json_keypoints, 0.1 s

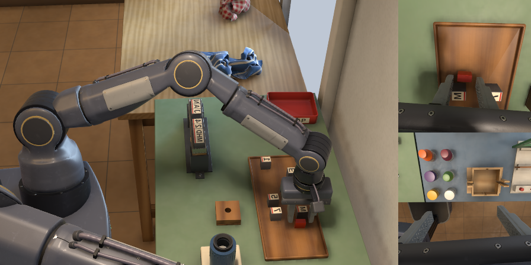R 347 -460 1127, 0 0 -100, 0 -100 0, 110. L 630 49 821, 0 0 -100, -99 15 0, 38. Base. Camera 271 -749 1912, 10 71 -69, 99 -14 0
{"right": {"points": [347.1, -460.5, 1247.0, 346.8, -395.3, 1127.1, 346.7, -525.3, 1126.9]}, "left": {"points": [629.5, 48.6, 941.3, 600.8, 53.0, 821.3, 658.3, 44.5, 821.3]}, "base": [0.0, 0.0, 0.000]}

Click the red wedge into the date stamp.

{"right": {"points": [347.2, -460.5, 1247.0, 346.8, -395.4, 1127.0, 346.8, -525.4, 1126.9]}, "left": {"points": [629.7, 48.9, 934.5, 613.3, 51.5, 814.5, 646.0, 46.7, 814.5]}}
